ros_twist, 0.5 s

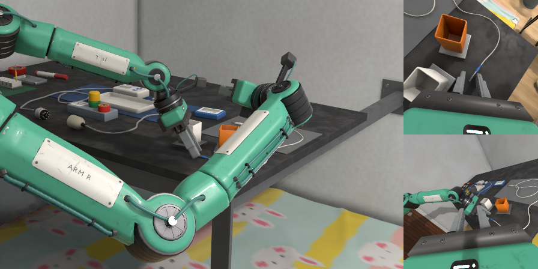R 717 -335 198, 36 92 -14, 84 -39 -39, 30. L 780 -188 15, 26 -41 -87, -84 -55 0, 26. Camera -430 -1157 570, 75 59 -31, 62 -78 2

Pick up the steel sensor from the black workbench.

right_twist: {linear: {x: 0.001, y: 0.000, z: 0.000}, angular: {x: 0.00, y: 0.00, z: 0.00}}
right_gripper: {position: 0.030}
left_twist: {linear: {x: -0.001, y: 0.001, z: 0.000}, angular: {x: 0.00, y: 0.00, z: 0.00}}
left_gripper: {position: 0.000}
